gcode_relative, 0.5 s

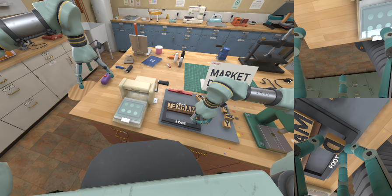R 342 -304 76, 0 0 -100, -94 35 0, 30, tips 0 -48 147, 8 6 147, -9 5 147. L 531 216 264, 0 0 -100, 0 -100 0, 142, tips 0 82 147, 71 -41 147, -71 -41 147. Base. Camera 104 -8 560, 66 -6 -75, -9 -100 0

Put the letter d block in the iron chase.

T1 G91 G1 X0.5 Y1.1 Z-22.8 A-0.5 B0.1 C0.0 S14.9
T2 G91 G1 X0.3 Y0.2 Z-0.2
